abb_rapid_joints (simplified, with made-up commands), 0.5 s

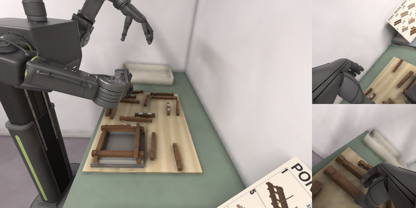R joints 72 -10 -103 90 64 -44 12, 293 251 50, 0 0 -100, -9 100 0, 26, tips 13 20 105, 18 59 105, 4 59 105, -11 59 102, -23 60 91. L joints 153 23 -112 114 108 -70 84, 411 19 428, 0 0 -100, -100 0 0, 81, tips 13 10 103, 18 -89 104, 3 -90 105, -11 -90 102, -24 -88 86. Torso joints 775. Base. Camera 557 -619 556, -7 85 -52, 99 13 8
T_ROB_R: MoveAbsJ [71.6,-9.7,-103.3,89.9,64.1,-43.6,11.9], v10, fine, tool0;
T_ROB_R: g_MoveTo 26.1;
T_ROB_R: Set_thumb [13.0,20.1,104.8];
T_ROB_R: Set_index [18.1,59.0,105.2];
T_ROB_R: Set_middle [3.5,58.5,105.5];
T_ROB_R: Set_ring [-10.9,58.8,102.3];
T_ROB_R: Set_little [-23.5,60.5,91.4];
T_ROB_L: MoveAbsJ [153.3,22.6,-112.4,114.4,108.3,-70.5,83.9], v10, fine, tool0;
T_ROB_L: g_MoveTo 80.6;
T_ROB_L: Set_thumb [12.7,10.4,103.3];
T_ROB_L: Set_index [17.7,-89.0,104.3];
T_ROB_L: Set_middle [3.3,-89.5,105.2];
T_ROB_L: Set_ring [-10.5,-90.1,102.1];
T_ROB_L: Set_little [-23.6,-87.9,85.7];
Set_torso [775.2];
Set_base [0.0,0.0,0.0];

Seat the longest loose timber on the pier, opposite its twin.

T_ROB_R: MoveAbsJ [65.1,-9.0,-101.5,87.3,60.8,-45.2,8.1], v60, fine, tool0;
T_ROB_R: g_MoveTo 8.4;
T_ROB_R: Set_thumb [13.1,29.5,104.6];
T_ROB_R: Set_index [18.1,49.3,105.2];
T_ROB_R: Set_middle [3.6,50.2,104.7];
T_ROB_R: Set_ring [-10.9,47.7,102.4];
T_ROB_R: Set_little [-22.8,51.0,91.4];
Set_base [-0.1,-0.1,0.0];
